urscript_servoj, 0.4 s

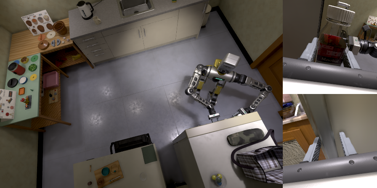R joints 86 11 -108 89 -12 -45 -71, 586 124 83, 82 56 -12, 57 -82 0, 46. L joints -17 72 12 121 -32 14 -75, 470 264 148, 77 -64 0, -64 -77 0, 55. Torso joints 222. Base. Camera 1038 -346 1795, -29 -24 -93, -36 92 -13
servoj([1.5082, 0.1840, -1.8766, 1.5464, -0.2054, -0.7805, -1.2424]) # right
rq_move(149) # right
servoj([-0.2990, 1.2607, 0.2045, 2.1143, -0.5601, 0.2453, -1.3102]) # left
rq_move(129) # left
set_torso([0.222])
set_base([0.000, 0.000, 0.0000])

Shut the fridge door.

servoj([1.5071, 0.1907, -1.8763, 1.5481, -0.2102, -0.7759, -1.2406]) # right
rq_move(114) # right
servoj([-0.2998, 1.2614, 0.2058, 2.1154, -0.5599, 0.2444, -1.3098]) # left
rq_move(152) # left
set_base([0.000, 0.000, 0.0001])
